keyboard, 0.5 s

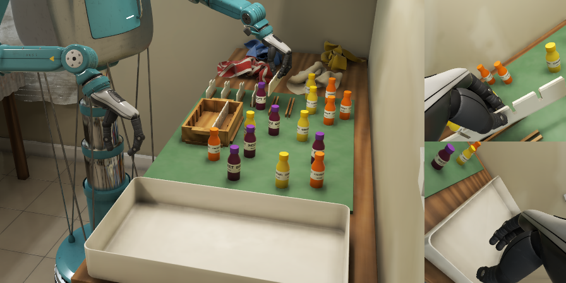R -212 559 1060, -7 97 -25, 96 0 -29, 42, tips 15 18 124, 21 75 126, 4 75 126. L 230 603 1690, -4 98 -18, -97 0 25, 0, tips 15 -38 124, 22 -52 126, 4 -54 126. Base. Camera 1560, 0 46 89, 100 0 0

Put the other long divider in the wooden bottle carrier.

L> a105 r9 s57 i1 l1 x1
